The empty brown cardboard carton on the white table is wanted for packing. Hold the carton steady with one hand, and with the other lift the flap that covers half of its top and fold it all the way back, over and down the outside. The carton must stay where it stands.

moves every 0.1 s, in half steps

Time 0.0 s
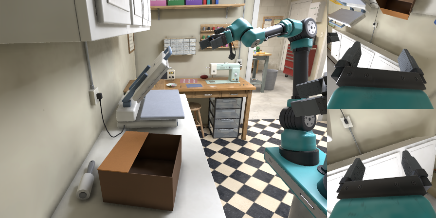C521 R548521506411533468531491405094 L580546379430542558443517420094

R500500500500500500494
R493508489496502496500 L490506503494508503500
R480522474489506487488 L471512507483518509496
R467538459482510478500 L451522510475528514500
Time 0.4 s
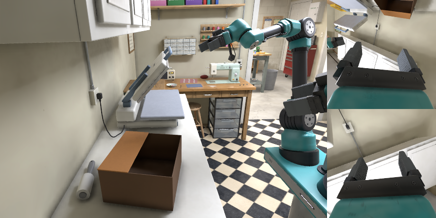C521 R545525502413537469527483405078 L576547380434544561435507424090

R460548448476512474489 L441528513466538519497
R453554442476516472500 L432532514462544521500
R453554442476518472489 L432532514462544521497
R455556442476520474500 L431534514462544521500
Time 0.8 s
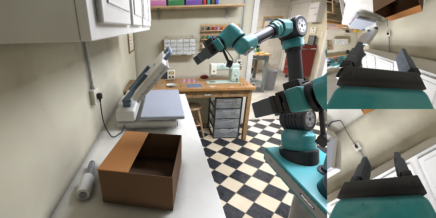C521 R536535491418548471512464407059 L563554383446552566417480447084

R455556442476522476489 L432534514460544521500
R453558442478524476500 L431536512460544521500
R455556444478526478489 L433536510462544521495
R453556444480528478500 L433538510462544521500
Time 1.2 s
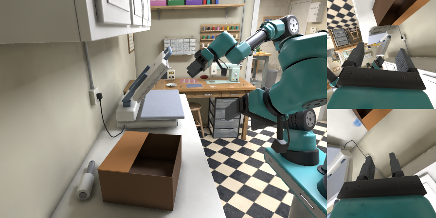C521 R525549477423560477484447417038 L546563386461566564412454493079

R453558444480530480489 L433538512460544521497
R455556446479530482500 L433538510460542521500
R452558448479530484489 L431540510460542521500
R454558448481532486500 L433540510462542521500
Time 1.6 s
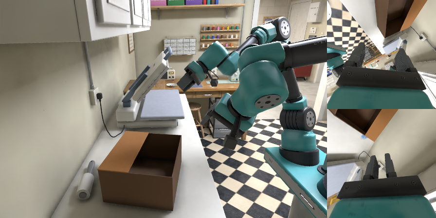C521 R516560466427566484461440430019 L533570389469577555422446532076

R454558448481534488489 L433542510462544521495
R454558448481534490500 L433544508460544521500
R452562452481536492491 L433544508460542521497
R452562454481536492500 L435546506462544521500
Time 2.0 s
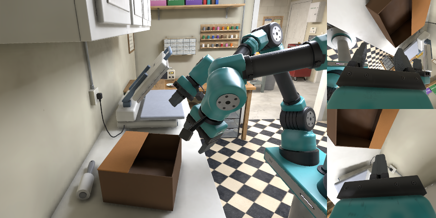C521 R504575453430571494438435456000 L516581391472588538453453574068

R454564454480536494500 L437548506462544521500
R454566456480538496500 L437550506460542523500
R453566460480538498500 L439554507460542523495
R455570466482538500500 L445558505460544521500
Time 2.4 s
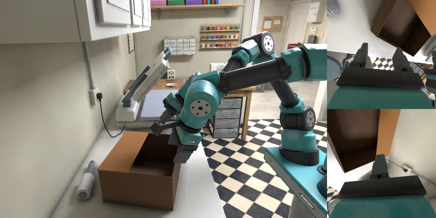C521 R494588445431573502428433482000 L504591392468592523484471594063

R456574472482540502500 L449562504460544521500
R462568481484538503500 L459558504466538519500
R471558489486530501500 L472550502473530516500
R484538497492518501500 L486532499481520512500
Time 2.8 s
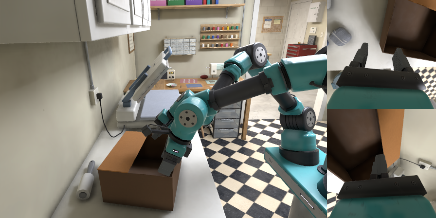C521 R486603441433573512428432512000 L495605394460591509517498598063

R494516499496508502500 L496514500492508505497
L500500500500502502497
L500500500
hold
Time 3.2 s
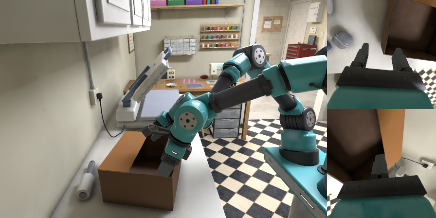C521 R485604441433573513428432514000 L494605394458591509520500598060

hold
R503506508 L501510508
R505516514 L501522514500500500493
R493532513 L491542515
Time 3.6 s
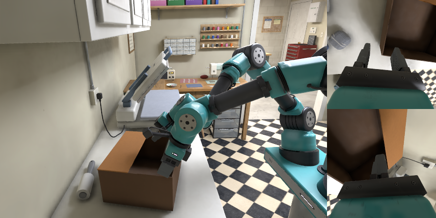C521 R486606443433573513429431514000 L494609396458590509520500598053

R479546508 L477558508500500500490
R471554509 L471562506
R469550507500502500500 L473554506500500500493
R465548507 L482540504
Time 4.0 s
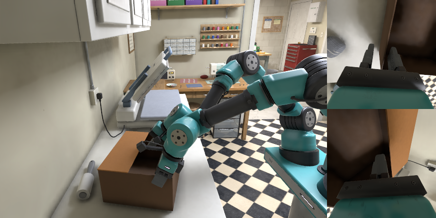C521 R480616444433573513428432515000 L489620397459591509520500598037

R463546507 L490526501500500500463
R465538507 L494512501
R469532507
R477522506 L500498500
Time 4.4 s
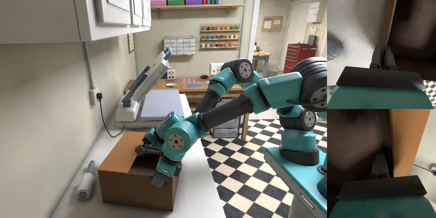C521 R472626446433573514428432515000 L488624398459591509520500598006

R484514503
hold
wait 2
R500500500
R498498500
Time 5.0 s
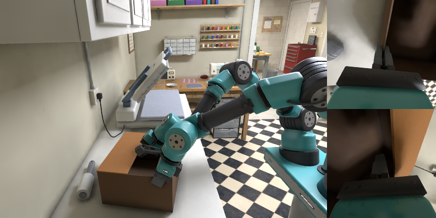C521 R471627446433573513429432515000 L488624397459591509520500598004

R494486501
R492472501500500500510
R492452501500500500509
R492436503500500500518
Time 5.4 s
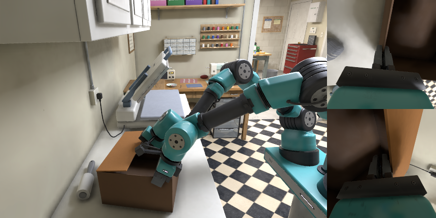C521 R469621446433573513429432515008 L488624397459591509520500598004

R485428507
R477432512498500498523
R464440519496500498500
R456452524494500497521
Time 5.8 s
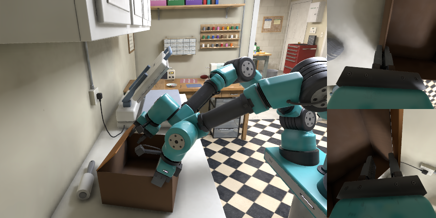C521 R464606449434574512428433516036 L488624397459591509520500598004

R454472526494500497500
R456484526494500497521
R455498528494500495500
R455510528492500495520
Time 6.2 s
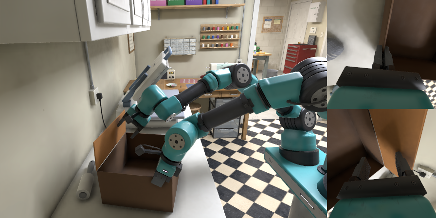C521 R454602455436576508426436519066 L488624397459591509520500598004

R459524529492500495500
R463532529492500495519
R471542528493500493500
R478548526493500491500
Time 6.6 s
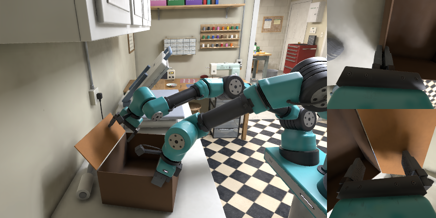C521 R446609461439579503423440522094 L488624397459591509520500598004

R484548523491498491500
R490548521491498489500
R498544518493498487500
R507544511493498487500
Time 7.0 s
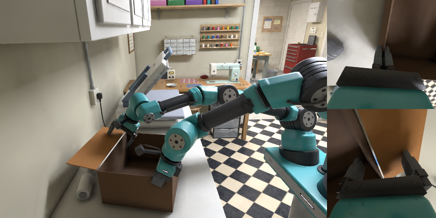C521 R444619466446584497418448525094 L488624397459591509520500598004

R517540510493498485500
R524534504495498484500
R528524498496496482500
R532518497496496478500
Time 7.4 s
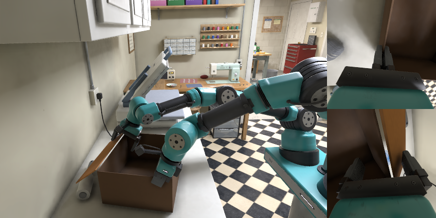C521 R448627467457590493412460525094 L488624397459591509520500598004

R532510497496496478500
R529504494496496480500
R522500496497498488500
R516500497499500494500
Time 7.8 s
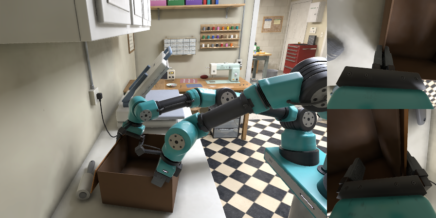C521 R454628466469595489407473524094 L488624397459591509521500598004

R510500497
hold
hold
hold
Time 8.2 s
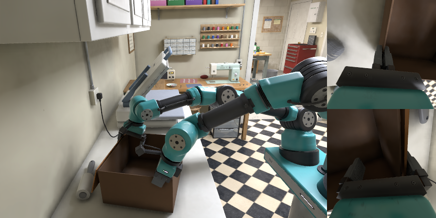C521 R455628466470595489407474524094 L488624397459591509522500598004

R496488498500500502500 L498500502500496500524
R492472497501500506500 L498500502500496500540
R490456501503500508500 L498500500500496500540
R488448503503500510500 L502496500500498500540
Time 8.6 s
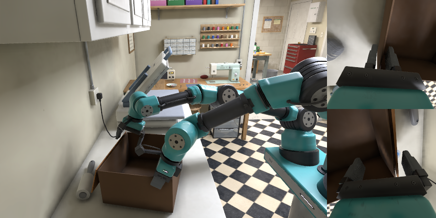C521 R454621466466594490408469524094 L488624397459591509520500598028

R490446503501500512500 L510480499500498500538
R494444501501500512500 L520460496500500500538
R496442502503500512500 L531444493500500500500
R498444500503500512500 L539436493500500500529
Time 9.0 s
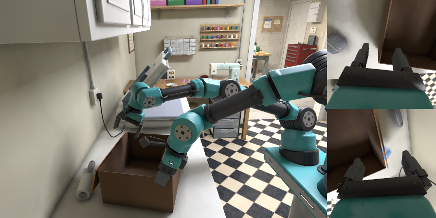C521 R452609466458590492411460523094 L493614396458591509520500598064

R500444500503500512500 L545430494
R502446498503500510500 L547432492500500500520
R504444498501500510500 L551434488
R506444499501500512500 L551440490500500498507
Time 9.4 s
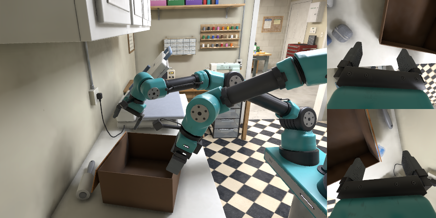C521 R453596466450586493415453522094 L504599394458590509520500598093

R506454499501500510500 L543448492
R506464499501500508500 L533460493
R502482500 L518480496
hold
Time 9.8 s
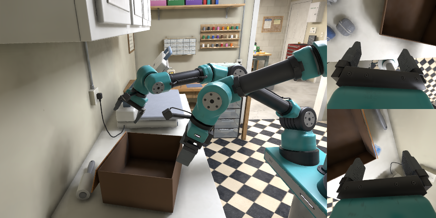C521 R454590466446584494417448522094 L510592393459591509520500598093

hold
hold
L500500500
hold
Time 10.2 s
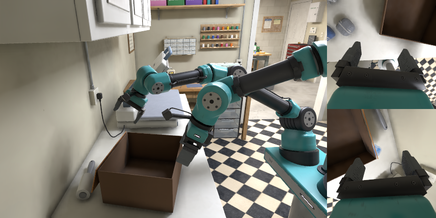C521 R454590466446584494417448522094 L510592393459591509520500598093

hold
hold
hold
hold
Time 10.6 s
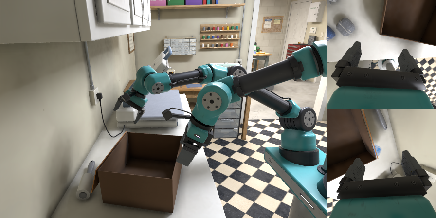C521 R454590466446584494417448522094 L510592393459591509520500598093

done
